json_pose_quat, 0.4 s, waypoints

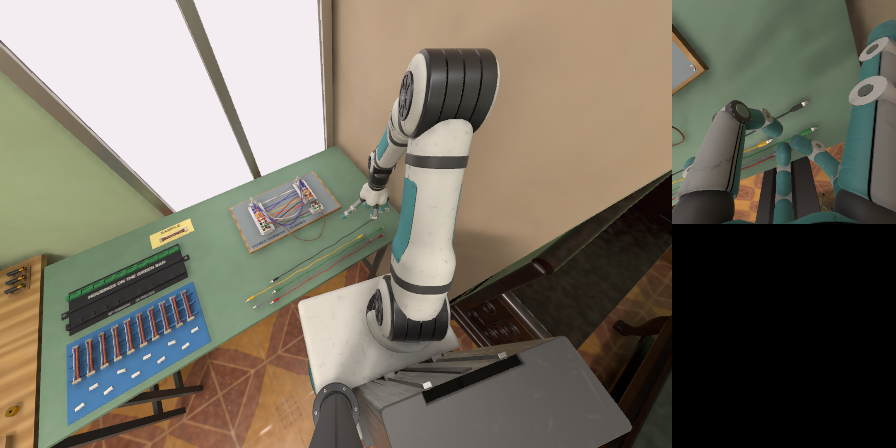R 476 -123 72, 0 1 -100, -93 -36 0, 16, tips 0 -16 133, 112 -37 130, 9 13 133, -10 13 133, -112 -36 130. Base. Camera 8 165 832, 50 -15 -85, -29 -96 0
{"arm": {"position": [0.476, -0.123, 0.072], "rotation": [0.003, -0.825, 0.565, 0.003], "gripper": 0.016, "thumb": [0.000, -0.016, 0.133], "index": [0.112, -0.037, 0.130], "middle": [0.009, 0.013, 0.133], "ring": [-0.010, 0.013, 0.133], "little": [-0.112, -0.036, 0.130]}, "base": [0.000, 0.000, 0.000]}

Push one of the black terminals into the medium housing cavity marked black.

{"arm": {"position": [0.470, -0.138, 0.055], "rotation": [-0.002, -0.815, 0.579, 0.002], "index": [0.112, -0.036, 0.130], "middle": [0.010, 0.013, 0.132], "ring": [-0.010, 0.013, 0.132]}}
